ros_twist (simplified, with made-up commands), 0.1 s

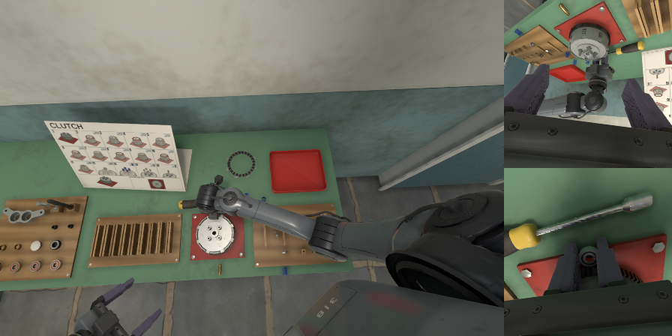R 414 -39 782, 0 0 -100, -64 -77 0, 24. L 299 238 1026, 11 -64 -76, 98 18 -1, 94. Base. Head -39 69. Camera 203 -35 1666, 28 -23 -93, -64 -77 0

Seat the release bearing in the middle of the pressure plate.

right_twist: {linear: {x: 0.030, y: -0.025, z: 0.030}, angular: {x: 0.00, y: 0.00, z: 0.00}}
right_gripper: {position: 0.000}
left_twist: {linear: {x: 0.000, y: 0.000, z: 0.000}, angular: {x: 0.00, y: 0.00, z: 0.00}}
left_gripper: {position: 0.094}
cmd_vel: {linear: {x: 0.000, y: 0.000}, angular: {z: 0.00}}
head: {pan: 0.00, tilt: 0.00}
